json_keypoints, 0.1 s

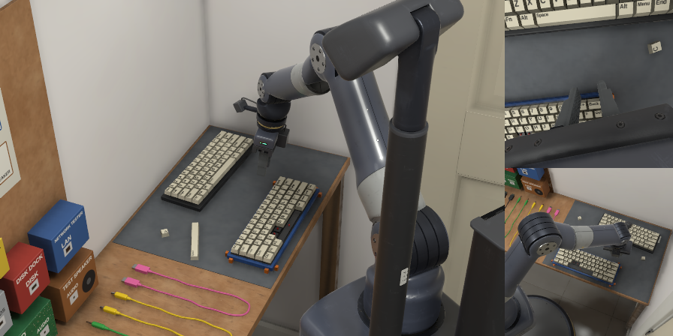R 603 -44 67, 10 10 -99, 67 -74 -1, 28. Base. Camera -745 835 1252, 68 -43 -59, -54 -84 -2
{"arm": {"points": [591.8, -55.6, 186.2, 587.2, -26.3, 67.5, 619.4, -61.8, 67.1]}, "base": [0.0, 0.0, 0.000]}

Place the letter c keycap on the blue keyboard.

{"arm": {"points": [647.1, -88.9, 177.5, 642.2, -60.0, 58.6, 676.0, -94.1, 58.7]}, "base": [0.1, 0.0, 0.000]}
